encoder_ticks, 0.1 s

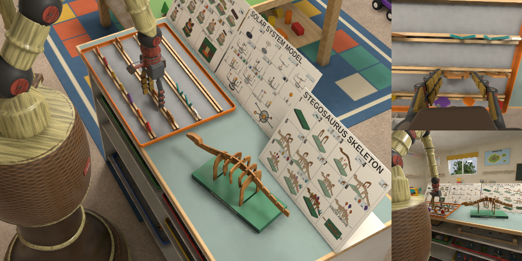R joints -48 38 9 117 0 15 7, 353 360 43, 0 0 -100, 66 -75 0, 82. Torso joints 246. Camera 743 -1068 1466, -11 67 -74, 99 16 -1
1501,2485,2156,3381,2047,2218,2124,82,246

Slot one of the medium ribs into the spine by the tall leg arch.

1501,2492,2142,3390,2047,2217,2124,56,246
